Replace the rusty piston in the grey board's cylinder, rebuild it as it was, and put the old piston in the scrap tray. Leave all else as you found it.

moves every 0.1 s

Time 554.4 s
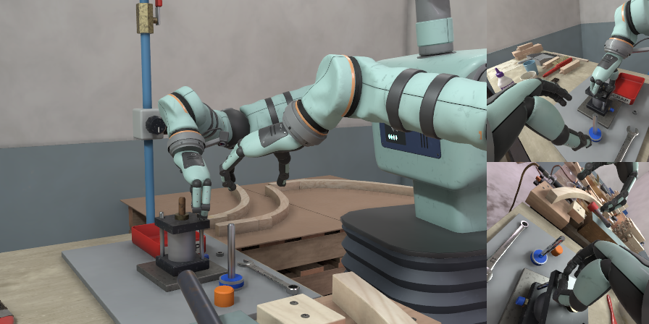C509 R480557477500600500532500405004t515525590i517547591m505537561e492527567 L503536450494582557599500511060t512497605i520425605m506424605e584512379

R502498500500460500500t500509496i501492495m500500497
R502498500500466500500t500506497i500493496
R502498500500479500500t500502499i500498499m500500501
Rt500499500i501500500
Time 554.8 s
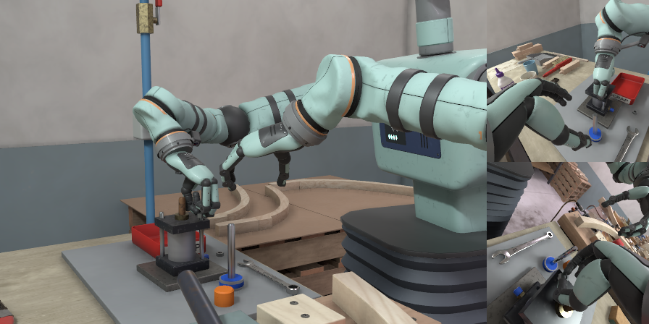C509 R480557476501600500567499426004t515525591i516547592m505537559e491525558 L503536450494582557599500511060t512497605i520425605m506424605e584512379

R501499500t500498500i501502500
Rt499497500
Rt499497500i500503500
Rt499496500i500504500
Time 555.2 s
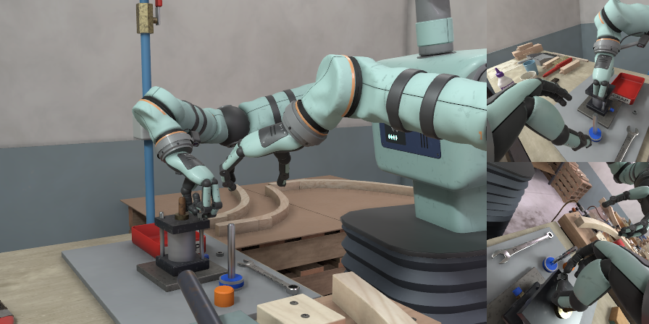C509 R480557476501600500568500426009t515522591i517549592m505537560e491525557 L503536449494582557599500511060t512497605i520425605m506424605e584512379

hold
Rt500499500i499506500m500500501
Rt500502500i498504500
Rt500503500i498503500m500500502
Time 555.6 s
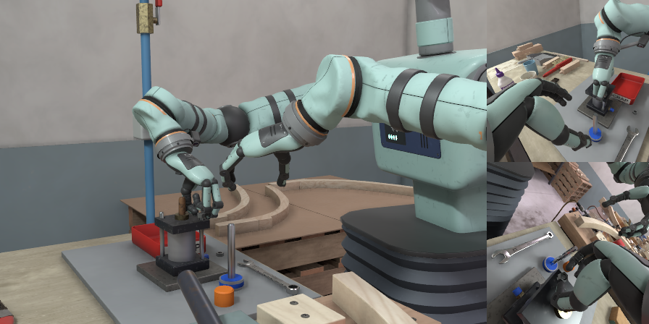C509 R480557476501600500568500426013t514521591i515555592m505537561e491525557 L503536449494582557599500511060t512497605i520425605m506424605e584512379

hold
hold
hold
R501498501500513501500
R500497502500527501500
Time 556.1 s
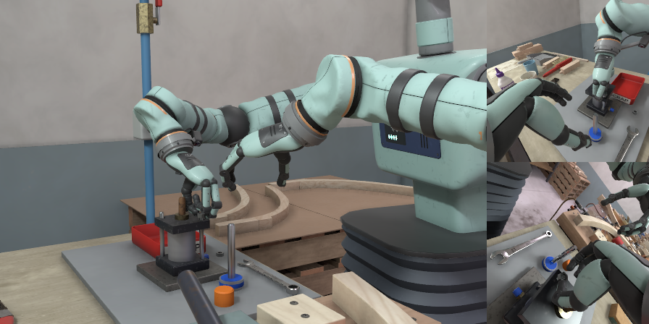C509 R480557476500600500565500424011t514522591i515555592m505537562e491525559 L503536449494582557599500511060t512497605i520425605m506424605e584512379

R500498503499535500500e501508525
R501498502499540500500
R501498502500541500500
R501499502500540500500t500503500i500497500e500498514
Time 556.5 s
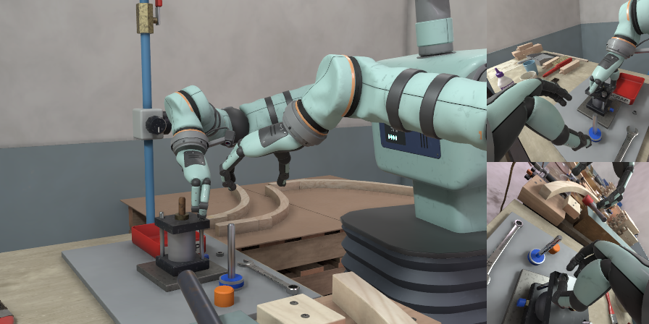C509 R480557477500600500508500400011t514522591i515555592m505537562e491526570 L503536450494582557599500511060t512497605i520425605m506424605e584512379

R501499501500537500500t500505500i500495500
R501499501499532500500
R500499501499519500500t500500499i501495500
Rt500498500i500495500
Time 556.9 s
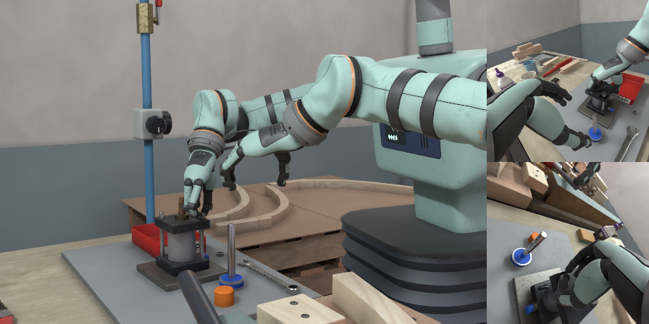C509 R480557477500600500464500407006t514525591i515551592m505537562e491525572 L503536450494582557599500511060t512497605i520425605m506424605e584512379

Ri501495500
R501499500500498500500i501495500
R501498501500484500500t500502499i500498499
R502498501500469500500t501506498i501496497m500500498
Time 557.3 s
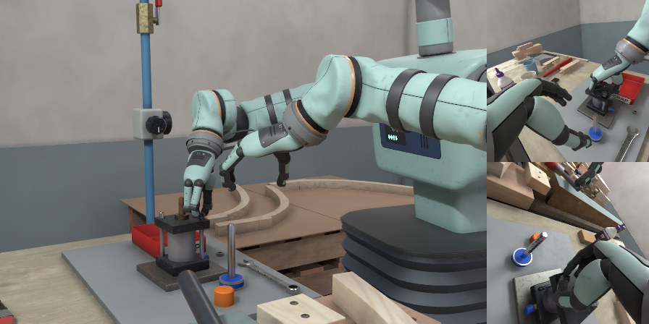C509 R480557477500600500474500404006t514524591i516547593m505537562e491525572 L503536449494582557599500511060t512497605i520425605m506424605e584512379

R501499501500462500500t501509496i501493495m500500497e501505491
R501498501500464500500t501509496i502492495
R501497500499478500500t501510496i502491495m500500497
R501496500499492500500i502490495
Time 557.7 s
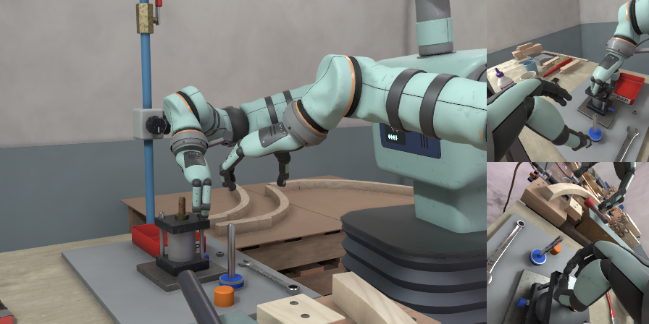C509 R480557477500600500520500402004t515525591i518546592m505537559e491526569 L502536449494582557599500511060t512497605i520425605m506424605e584512379

R501494501m500500497
R502492501
R501491501t502512495i497491494m500500497
R501490501
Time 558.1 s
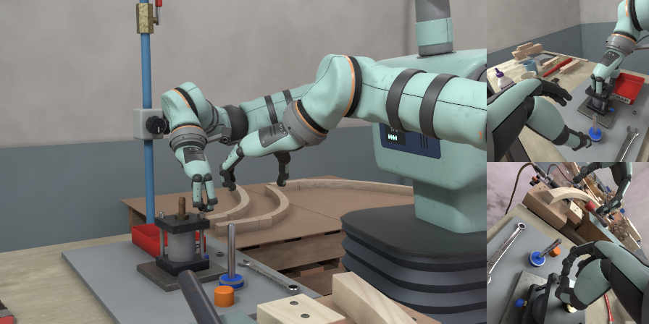C509 R480555477500600499522499402000t515531589i518540589m505537556e491525568 L503536450494582557599500511060t512497605i520425605m506424605e584512379

R501494501t501507497i499495498m500500498
Ri501494497m500500498
Rt501507497m500501498
Rt501508496i501493496
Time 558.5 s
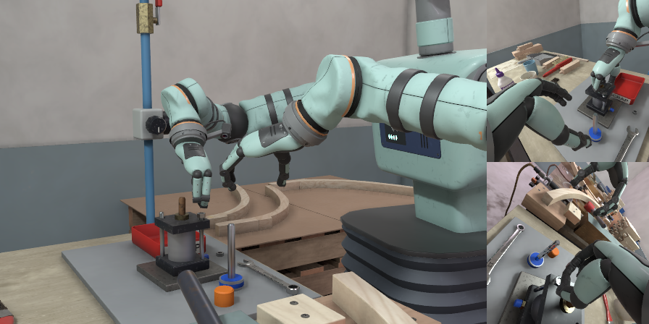C509 R480553477500600500522500402000t515532589i517540590m505537554e491524568 L503536449494582557599500511060t512497605i520425605m506424605e584512379

hold
Rt501506497i501497497m500500501
Rt500499500i499505500m500499504
Rt500492502i499514502m500498507
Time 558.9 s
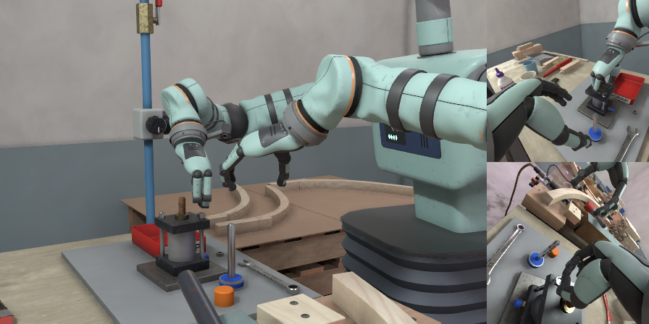C509 R480553477500600500522500402000t515532589i517543590m505537555e491524568 L503536449494582557599500511060t512497605i520425605m506424605e584512379

Rt500490503i498515502m500499507
Rt500492501i498511501m500500505
Rm500501503
Rt500499499
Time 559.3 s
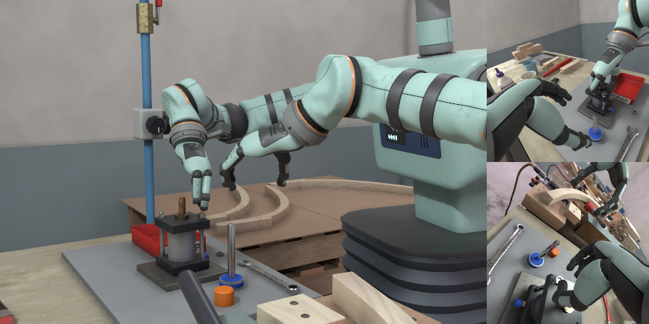C509 R480553477500600500522500402011t514523591i514556591m505537562e491524568 L503536449494582557599500511060t512497605i520425605m506424605e584512379

Rm500500501
R501501501
R501504501
R501507501
R501507501
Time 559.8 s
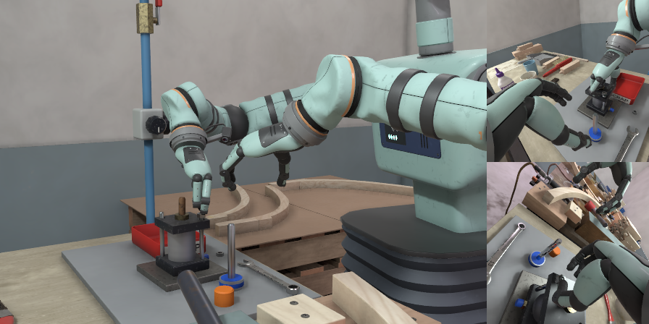C509 R480556477500600500522500402011t514523590i514556591m505537562e491525568 L503536449494582557599500511060t512497605i520425605m506424605e584512379

R501504501
R501501501
hold
hold
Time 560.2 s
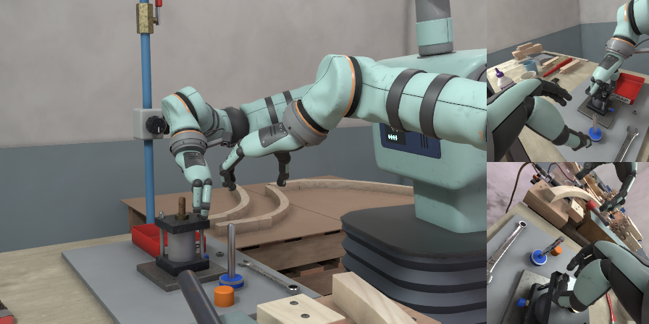C509 R480557477500600500522500402011t514523590i514556591m505537562e491526568 L503536450494582557599500511060t512497605i520425605m506424605e584512379

R500498501501515500500
R500498501501531500500
R500497502500541500500
R501498502500545500500i500497500e499495503
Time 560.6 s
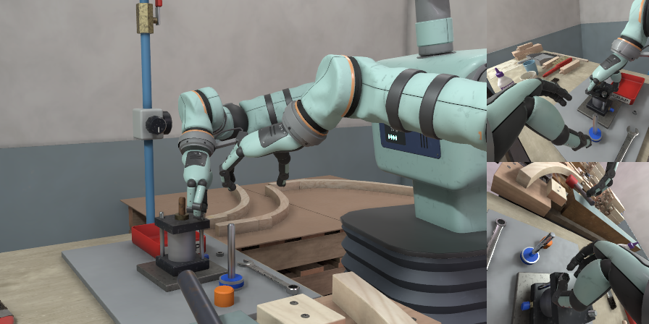C509 R480557477500600501482501402011t514523590i514556591m505537562e491523572 L503536450494582557599500511060t512497605i520425605m506424605e584512379

R501498501500542500500i501495500
R500499500500536500500
R500499501500521500500i501495500
Ri500495500
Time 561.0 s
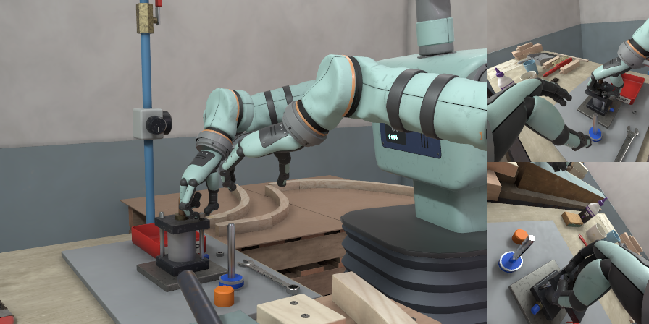C509 R480557477500600501437501422008t514523590i515551591m505537562e490522569 L503536449494582557599500511060t512497605i520425605m506424605e584512379

R501499501500501500500i500495500
R501499501500499500500i500495500
R501498501500489500500i501495500
R501498501499479500500t500502500i500499499
